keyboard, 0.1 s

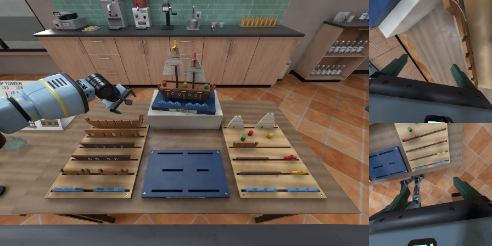R 387 137 164, 0 100 0, 100 0 0, 110. L -310 422 535, 1 83 56, -63 44 -64, 110. Base. Head 0 47. Camera 546, 0 73 68, 100 0 0

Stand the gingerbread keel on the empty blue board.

L> a8 f1 s8 k4 q5 l1
